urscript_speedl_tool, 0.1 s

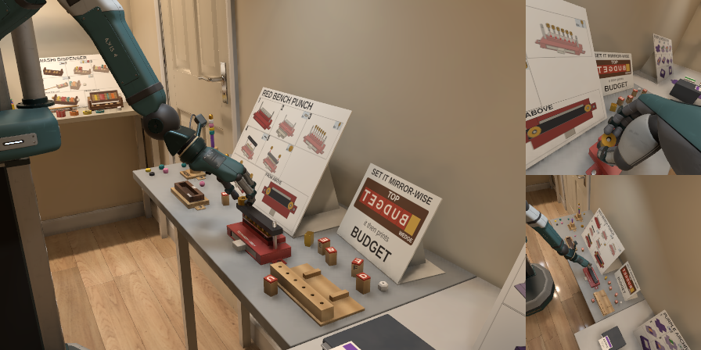R -58 387 998, 29 88 37, 78 0 -62, 21, tips 15 27 124, 24 59 122, 6 67 125. Base. Camera 474, -1 32 95, 100 3 0

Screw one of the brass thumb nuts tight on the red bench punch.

speedl(in_tool([0.000, 0.000, 0.000, 0.00, 0.00, 0.00]), a=5)
rq_move(159)
set_thumb([0.000, 0.000, 0.000])
set_index([-0.001, 0.030, 0.006])
set_middle([0.000, 0.013, 0.005])
set_base([0.000, 0.000, 0.00])
